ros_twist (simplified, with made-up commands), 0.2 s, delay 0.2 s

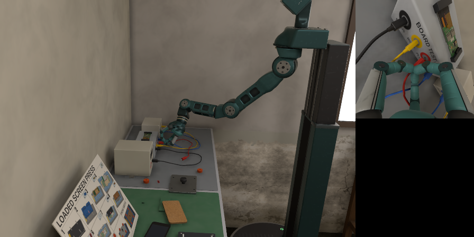R 660 -118 44, 63 1 -78, 41 -86 31, 1, tips 0 -10 137, 5 3 134, -9 5 137. Base. Camera 489 1625 791, 5 -94 -33, -100 -6 3

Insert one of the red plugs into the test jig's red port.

twist: {linear: {x: 0.024, y: 0.000, z: 0.000}, angular: {x: 0.00, y: 0.00, z: 0.00}}
gripper: {position: 0.015}
thumb: {thumb_x: 0.000, thumb_y: 0.013, thumb_z: -0.018}
index: {index_x: -0.018, index_y: -0.008, index_z: -0.026}
middle: {middle_x: 0.018, middle_y: -0.011, middle_z: -0.028}
cmd_vel: {linear: {x: 0.000, y: 0.000}, angular: {z: 0.00}}
